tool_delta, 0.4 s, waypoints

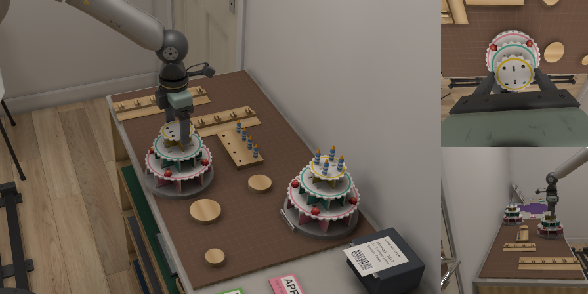R -98 841 1140, 3 100 -4, 44 -5 -90, 85. Base. Camera 1004, 1 62 79, 100 -1 0

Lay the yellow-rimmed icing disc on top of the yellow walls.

R500504501500500500495 B500500500
